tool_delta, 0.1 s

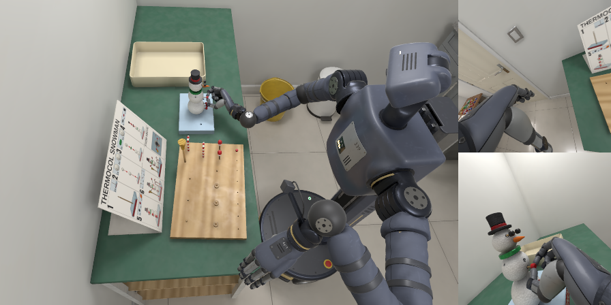R -32 972 917, -94 29 15, 3 -39 92, 2, tips 18 33 106, 18 56 108, 7 44 68, -9 41 60, -21 40 55. L 138 741 170, 0 100 0, 88 0 48, 96, tips 15 12 123, 21 -106 124, 4 -106 125, -13 -107 122, -28 -104 102. Base. Camera 1090, 6 84 54, 100 -7 0

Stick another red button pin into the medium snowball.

R500500501500500500499t500501499i500497499m500500500r500500500l500500500 L500500500
